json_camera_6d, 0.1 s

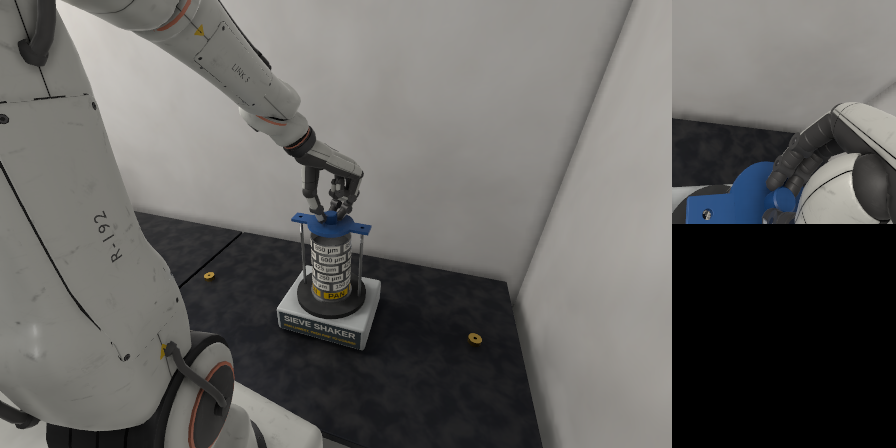R -16 -26 725, 0 87 50, 80 -30 52, 19, tips 21 46 176, 34 84 177, 9 89 178, -15 61 79, -31 60 72. Base. Camera 671, 0 -87 -50
{"arm": {"position": [-0.016, -0.026, 0.725], "rotation": [-0.597, -0.400, 0.695, 0.802, -0.297, 0.518], "gripper": 0.019, "thumb": [0.021, 0.046, 0.176], "index": [0.034, 0.084, 0.177], "middle": [0.009, 0.089, 0.178], "ring": [-0.015, 0.061, 0.079], "little": [-0.031, 0.060, 0.072]}, "base": [0.000, 0.000, 0.000]}

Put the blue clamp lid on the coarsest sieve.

{"arm": {"position": [-0.016, -0.025, 0.727], "rotation": [-0.602, -0.401, 0.691, 0.799, -0.305, 0.519], "gripper": 0.004, "thumb": [0.021, 0.069, 0.168], "index": [0.032, 0.077, 0.174], "middle": [0.008, 0.074, 0.171], "ring": [-0.015, 0.062, 0.079], "little": [-0.031, 0.059, 0.072]}, "base": [0.000, 0.000, 0.000]}
